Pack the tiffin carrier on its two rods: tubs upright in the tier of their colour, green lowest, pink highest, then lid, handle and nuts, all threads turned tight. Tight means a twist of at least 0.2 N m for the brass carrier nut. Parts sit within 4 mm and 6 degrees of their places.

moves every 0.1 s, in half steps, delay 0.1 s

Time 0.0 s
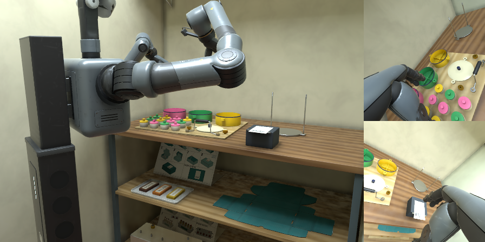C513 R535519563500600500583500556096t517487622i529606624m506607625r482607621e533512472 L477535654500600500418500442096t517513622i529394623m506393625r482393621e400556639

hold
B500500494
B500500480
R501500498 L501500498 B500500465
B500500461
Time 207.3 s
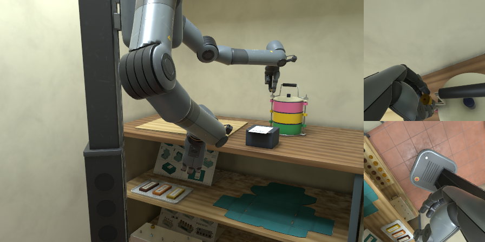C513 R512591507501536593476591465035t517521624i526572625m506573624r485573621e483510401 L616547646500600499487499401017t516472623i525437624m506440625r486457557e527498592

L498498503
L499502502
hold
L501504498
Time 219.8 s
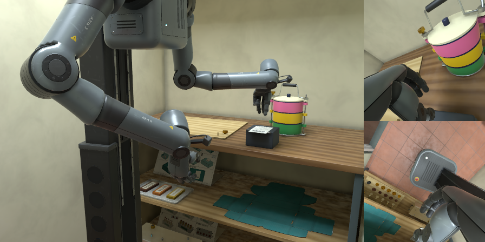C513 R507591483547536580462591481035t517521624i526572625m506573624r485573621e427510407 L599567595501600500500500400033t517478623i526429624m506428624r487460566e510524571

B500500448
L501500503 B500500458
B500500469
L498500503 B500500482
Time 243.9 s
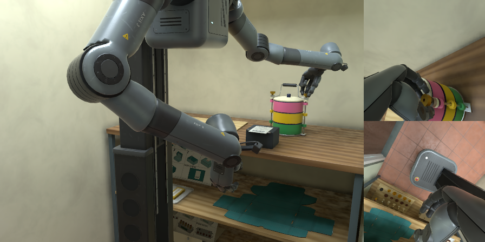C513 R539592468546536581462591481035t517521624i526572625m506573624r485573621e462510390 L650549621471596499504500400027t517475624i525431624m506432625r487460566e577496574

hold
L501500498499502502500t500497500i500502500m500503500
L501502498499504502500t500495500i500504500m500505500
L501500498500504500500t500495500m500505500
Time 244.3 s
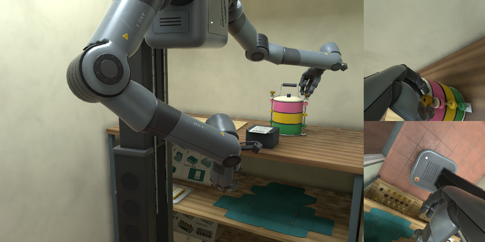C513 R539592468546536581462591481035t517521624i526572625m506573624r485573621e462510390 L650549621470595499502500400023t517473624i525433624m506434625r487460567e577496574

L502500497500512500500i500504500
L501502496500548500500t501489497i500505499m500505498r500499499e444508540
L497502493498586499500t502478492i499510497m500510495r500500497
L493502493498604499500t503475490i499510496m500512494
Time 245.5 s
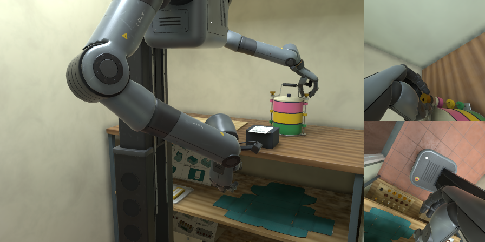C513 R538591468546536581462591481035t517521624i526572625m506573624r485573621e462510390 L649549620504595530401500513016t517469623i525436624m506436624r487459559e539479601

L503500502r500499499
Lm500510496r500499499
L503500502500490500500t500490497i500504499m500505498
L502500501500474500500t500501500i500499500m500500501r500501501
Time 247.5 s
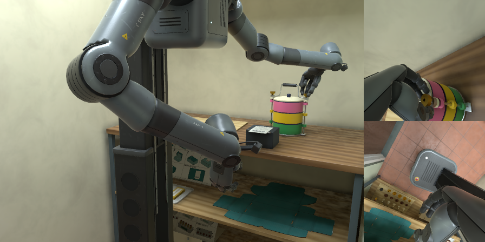C513 R539592468546536581462591481035t517521624i526572625m506573624r485573621e462510390 L650549621470595499503500400026t517474623i525432625m506432625r487460566e577496574

L500500500500504500500m500505500
L499498497500504500500t500496500i500499500
L501500496500514500500t501490497i500505498m500504498r500500499e483500515
L499502494500550500500t502481494i499511497m500508496r500500497
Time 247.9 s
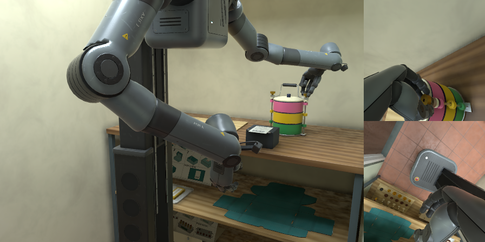C513 R539591468546536581462591481035t517521624i526572625m506573624r485573621e462510390 L650549621470595500499500400021t517471624i525433625m506435625r487460567e575497576

L498502492498588499500t501485495i499510497
L493502493498606499500t501484495i499510498m500510496r500500497
L492502494497612501500t502482494i499511497m500511496r500500497
L491502496497612501500t502480493i499513496m500512495r500500497e399460564
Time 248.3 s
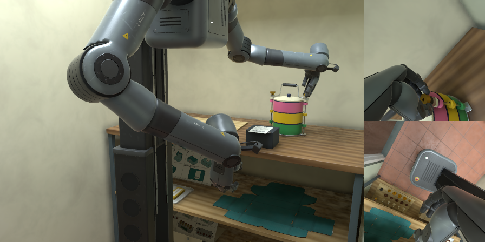C513 R539591468546536581462591481035t517521624i526572625m506573624r485573621e462510390 L650549621477595519437501422017t517469623i525435625m506435624r487460563e552496590

L491504499497610501500r500500497e413444557
L493502500497606501500t501481493i499512496r500500497e437434547
L495502504496598499500t501482494i499511497m500511496
L497502505497568498500t501483494r500499498
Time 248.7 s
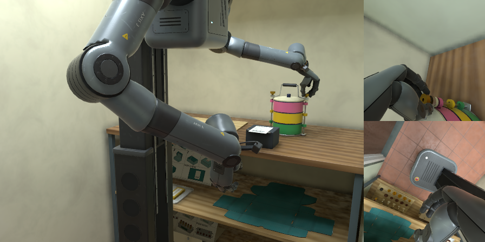C513 R539591468546536581462591481035t517521624i526572625m506573624r485573621e462510390 L650549620500595530400499502017t517469623i525436624m506436624r487460559e539482600

Li499510497m500510496r500499498
L502502504500504500500t502484495i499509497m500509496
Lr500499499
Lt501485496i499507498m500507497r500499499
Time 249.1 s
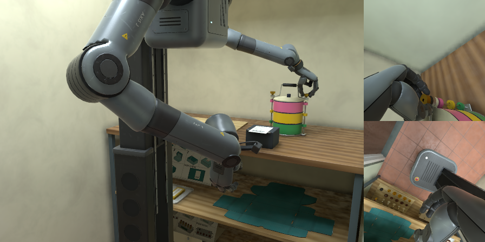C513 R539592468546536581462591481035t517521624i526572625m506573624r485573621e462510390 L650549620505595530401500515017t517470623i525437624m506436624r487459557e538479602

L502502501500486500500t500493498i500503499m500503499
L501502498500470500500t499500500i500499500m500499500r500501501
L504502498499440502500t500501500i500499500m500499500r500501501
L507502497501408503500t501501500i500498500m500499500
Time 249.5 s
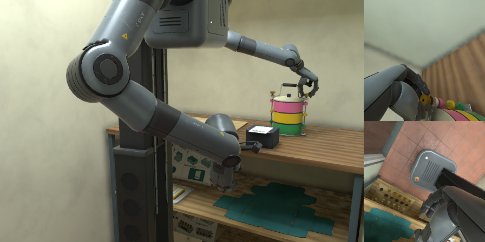C513 R539591468546536581462591481035t517521624i526572625m506573624r485573621e462510390 L650549620499596530400500498020t516471623i525435624m506435625r487459557e539485599

L506502499502390501500t501502500i500498500m500499500e560564454
L507500500503386499500i500498500m500499500
L508498503504386501500t500502500m500500499
L507496504503386502500
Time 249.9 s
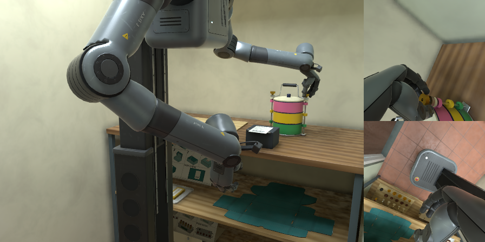C513 R539592468546536581462591481035t517521624i526572625m506573624r485573621e462510390 L650550620479596519432499426024t517473623i525433624m506432625r487459558e556497587

L505496503502394501500
L502496504503410502500r500500502
L501496503503442502500
L499498502502478501500
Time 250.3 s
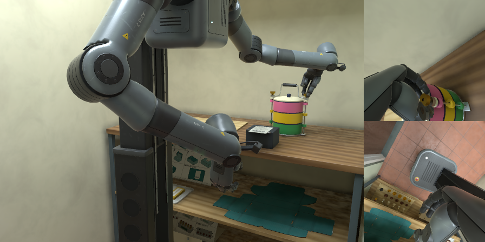C513 R539592468546536581462590481035t517521624i526572625m506573624r485573621e462510390 L650549621470595500498499400025t517474623i525432624m506432624r487459559e576496574

L497498501
hold
hold
hold
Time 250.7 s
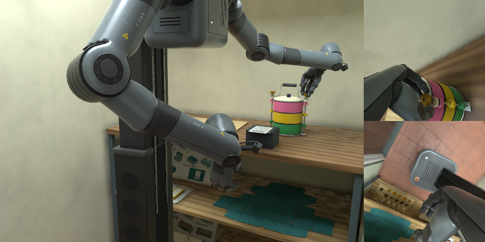C513 R538591468546536581462591481035t517521624i526572625m506573624r485573621e462510390 L650549621470595499503500400025t517474623i525432624m506432624r487459559e577496574

L500500500t500497500i500503500m500503500r500501507
L499500502501502498500t500496500i500504500m500504500
L499500502501504498500i500499500m500499500
L498500499500512500500t500495499i500502499m500502499r500500501
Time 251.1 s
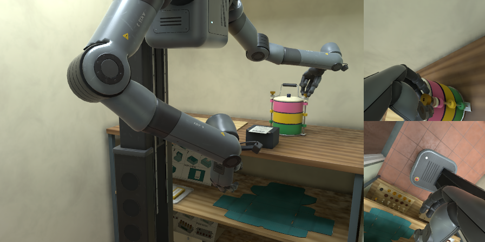C513 R539592468546536581462591481035t517521624i526572625m506573624r485573621e462510390 L650549621471596500502500400021t517471623i525434625m506434624r487460566e576497574

L499502494500548500500t502482494i499508497m500508497r500500498e446510541
L499502494500584500500t503472488i499515495m500514494r500500497
L495502494498602499500t503474490r500500497
L491502496498606499500t503473488i499514496m500515494r500500497
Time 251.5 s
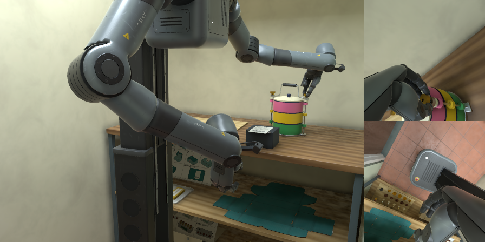C513 R539592468546536581462591481035t517521624i526572625m506573624r485573621e462510390 L650549620475595516449501414016t517467622i525436623m506434624r487460563e559498586

L491502499497606501500r500500497e400462562
L490502500499606502500r500500497e413448557
L492502504500608500500t502474489r500500497e430438549
L496502507498600499500t502476490i499513496e459428542
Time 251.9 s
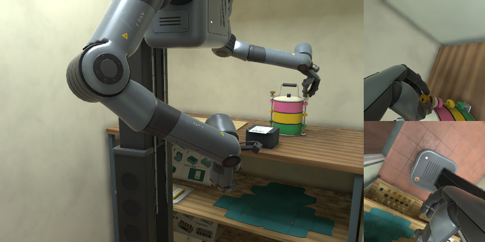C513 R539592468546536581462591481035t517521624i526572625m506573624r485573621e462510390 L650549620490595529405500468015t518467622i525436624m506434624r487460560e541488598

L497502508498560499500t502477491i499511497m500513495r500499498
L503502507498520499500t501479492i499510497m500512495
Lt500481493i499509497m500511495r500499499
Lt500482493r500499499
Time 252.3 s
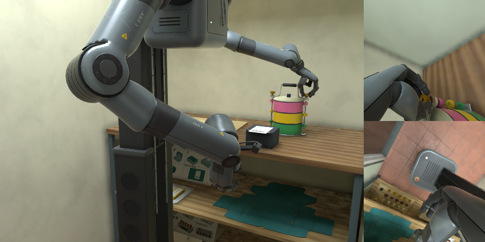C513 R538591468546536581462591481035t517521624i526572625m506573624r485573621e462510390 L649549620502595530400500505016t518468622i525436624m506434624r487459558e538481601

L503502507500496500500t500486495i500506498m500507497
L504502505500484500500t500495499i500502500m500502500
L505502503500464500500t501500500i500499500m500499500r500501501
L506502502500432500500t501500500i500499500m500499500
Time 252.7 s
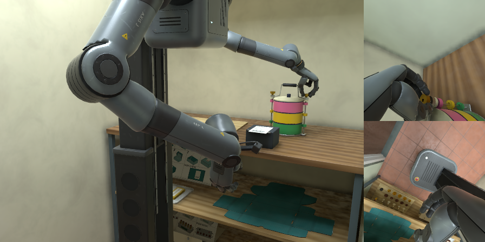C513 R538591468546536581462591481035t517521624i526572625m506573624r485573621e462510390 L650549620499595530400500497018t517469623i525436624m506434624r487458557e539484599

L507504500502406501500t501501500i500498500m500498500
L509502501502394501500t500502500i500498500m500498500
L509498501503392499500m500498500e592540446
L508498503503392499500i500499500m500499500e603524441
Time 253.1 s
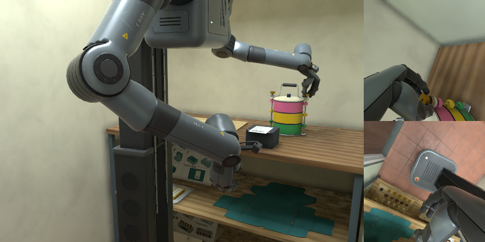C513 R539592468546536581462591481035t517521624i526572625m506573624r485573621e462510390 L650550620480596522426500433023t518471623i525433624m506431624r487459558e553497589

L507496504502394501500t500502500m500501500r500500502
L504496505502406501500t499503500r500501505
L502498504502424501500r500501506
L499498502502454501500i500499500r500500505
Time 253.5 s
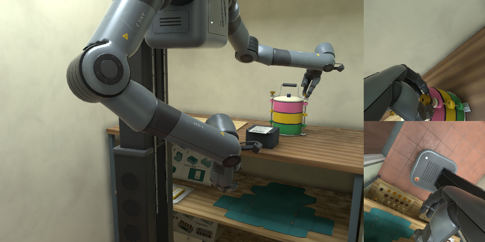C513 R539592468546536581462591481035t517521624i526572625m506573624r485573621e462510390 L651550621471596501497500400026t517474623i525433624m506432624r487460562e575497576

hold
L497498501
hold
hold
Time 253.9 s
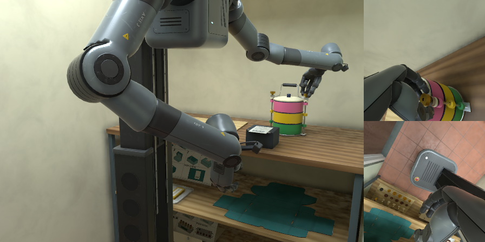C513 R539591468546536581462591481035t517521624i526572625m506573624r485573621e462510390 L650549621471596499504500400027t517475623i525432624m506432624r487460565e577496574

Lt500501501r500500501
L502500501
hold
Lm500499500
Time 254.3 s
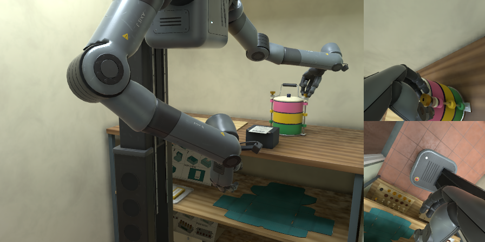C513 R539592468546536581462591481035t517521624i526572625m506573624r485573621e462510390 L650549621470596499504501400027t517476624i525432624m506432624r487460566e577496574

hold
hold
L500498500500502500500t500494500i500503501m500504501r500500501
L499498502
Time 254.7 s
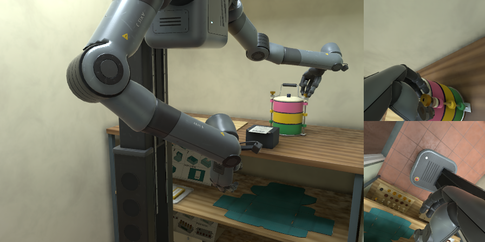C513 R539592468546536581462591481035t517521624i526572625m506573624r485573621e462510390 L650549621471596500503501400026t517474624i525432624m506432625r487460566e577496574

L499498502500504500500i500504500m500505500
L499500497500512500500t500497499i500501499m500502499
L499502494498546499500t501491497i500504499m500504498r500500498
L498502492498584499500t501485495i500507498m500507497r500500497
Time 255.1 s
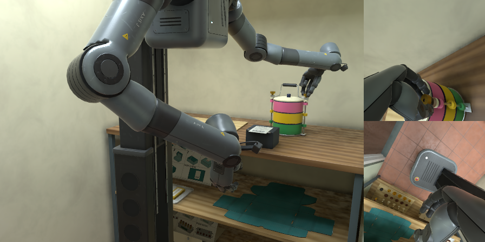C513 R539592468546536581462591481035t517521624i526572625m506573624r485573621e462510390 L651549621472596507478500402018t517469623i525435624m506434625r487459566e571498578

L494502491500604500500t502482494i499509498m500510496e387496573
L490502493498608499500t502478492i499511497m500512495r500500497e390476573
L491502496497606501500i499511496m500513494r500500497
L489502498497604501500t501478492i499513496m500514494r500500497
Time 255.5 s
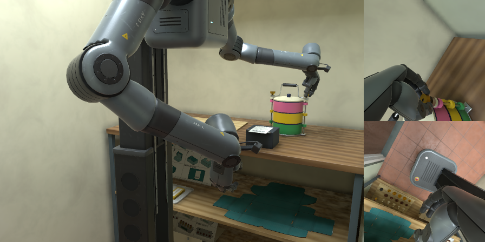C513 R539591468546536581462591481035t517521624i526572625m506573624r485573621e462510390 L650549620482595524420500441016t518467623i525436624m506434625r487459562e548494592

L491502503498606499500t501479492i499512496r500500497
L494502505498600499500t501480493i499511497
L496500507498560499500t501480493i499509497m500513495r500499497
L500500507498520499500t501481493m500512495
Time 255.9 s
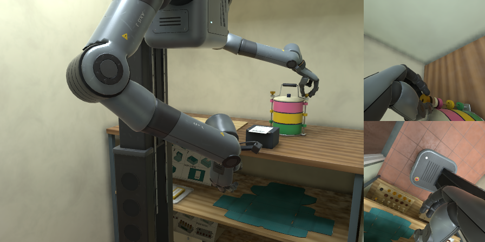C513 R538591468546536581462591481035t517521624i526572625m506573624r485573621e462510390 L649549620502595530400500504016t518468623i525437624m506434625r487459558e538482600

Lt500483494i499508497r500499498
L502500504t500484495i499507498m500510496r500499498
L500500500500500500500r500499499
hold
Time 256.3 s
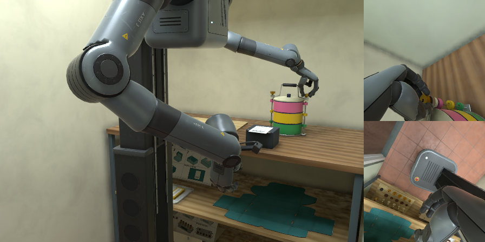C513 R539591468546536581462591481035t517521624i526572625m506573624r485573621e462510390 L649549620502595530400500505016t517468623i525437624m506434625r486458557e538482601

hold
hold
L502500504500484500500t500486496i500506499m500509497
L504502505500462500500t500494499i500502500m500504499
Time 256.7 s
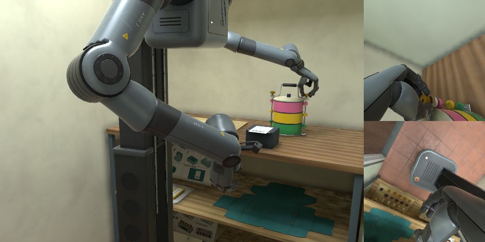C513 R539591468546536581462591481035t517521624i526572625m506573624r485573621e462510390 L649549620500596529400500500017t517468623i525437624m506434625r486457557e538483600

L505502503502434501500t501500500i500499500m500499500
L505502503502408501500t500501500m500499500
L507502504502394501500t500501500i500499500m500498500
L508500503502392501500t500502500i500499500m500498500
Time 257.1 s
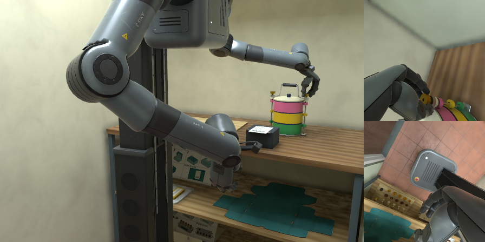C513 R539591468546536581462591481035t517521624i526572625m506573624r485573621e462510390 L650549621480596521426500433022t517471624i525434625m506432625r486457557e548495592

L506498502502394501500i500498500e603524441
L506498502502396501500t501501499i500498499
L504498505502408501500i500499499m500500499
L502498504502424501500t500502500r500501503
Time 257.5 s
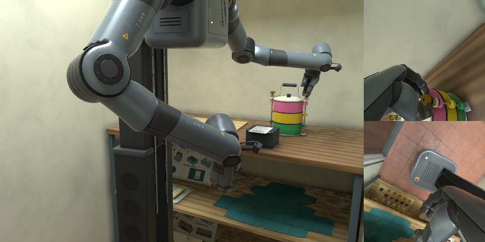C513 R539591468546536581462591481035t517521624i526572625m506573624r485573621e462510390 L650549621472596504484500401025t517472623i525432624m506431625r486457557e570498578

L502498501502458501500i500500501r500501504
L500498500502486501500t499502501r500501505
L496500502r500501505
Lr500501505
